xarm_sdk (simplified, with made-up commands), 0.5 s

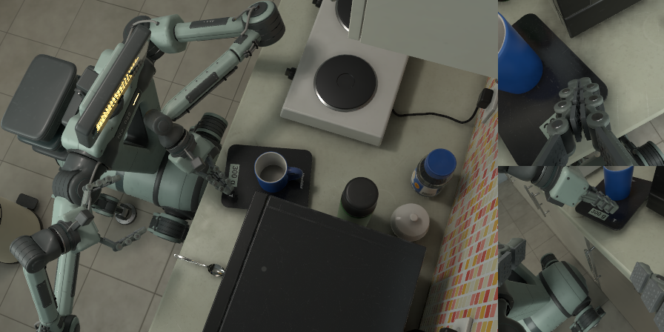R 258 -218 193, 40 72 -57, 67 -65 -36, 116. L 417 -88 76, 61 -20 -77, -31 -95 0, 0. Camera 723 -358 1354, -20 25 -95, 93 35 -11
right.set_servo_cartesian([257.8, -218.1, 193.3, -147.9, -47.7, 20.8])
right.set_gripper_position(850)
left.set_servo_cartesian([416.9, -87.9, 76.2, -180.0, -39.8, -18.2])
left.set_gripper_position(0)

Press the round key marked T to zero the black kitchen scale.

right.set_servo_cartesian([257.7, -218.0, 193.3, -147.9, -47.7, 20.8])
left.set_servo_cartesian([400.7, -71.4, 137.0, -180.1, -39.9, -24.3])
left.set_gripper_position(491)
